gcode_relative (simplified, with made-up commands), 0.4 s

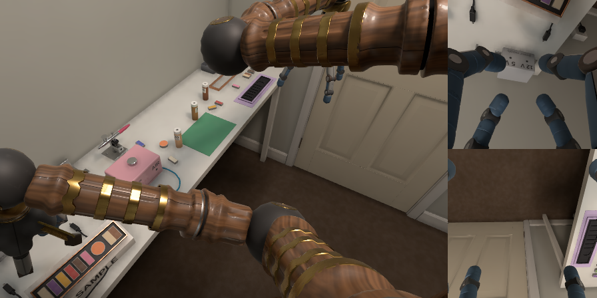R 447 -597 1065, 3 1 -100, 78 -62 2, 195, tips 0 -110 179, 109 0 179, 0 109 179, -109 0 179. L 695 269 1002, 43 16 -89, -86 39 -34, 63, tips 0 41 179, 41 0 179, 0 -41 179, -42 0 178. Base. Camera 211 229 1548, 40 -57 -72, -80 -60 3

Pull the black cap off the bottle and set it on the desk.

T1 G91 G1 X0.5 Y-0.6 Z-0.2 A-0.3 B-0.2 C0.0 S195.4
T2 G91 G1 X0.0 Y0.0 Z0.0 A0.0 B0.0 C0.0 S63.2
M100 (base) 10.5 -113.4 8.2
